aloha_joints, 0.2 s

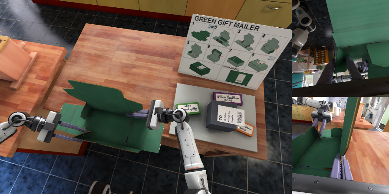R joints 63 25 -63 52 -51 70 -83, 586 -26 883, -3 92 -39, 100 1 -5, 2. L joints 46 65 -58 99 -49 62 -80, 430 163 881, 0 -87 -50, 100 0 0, 38. Torso joints 316. Base. Camera 401 -195 1614, 36 14 -92, 23 -97 -5
[0.807, 1.142, -1.013, 1.725, -0.854, 1.075, -1.391, 0.29, 1.098, 0.444, -1.108, 0.907, -0.883, 1.216, -1.446, 0.02, 0.316, 0.000, 0.000, 0.000]

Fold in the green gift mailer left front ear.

[0.808, 1.142, -1.012, 1.722, -0.853, 1.077, -1.392, 0.22, 1.099, 0.446, -1.115, 0.917, -0.895, 1.204, -1.438, 0.00, 0.316, 0.000, 0.000, 0.000]
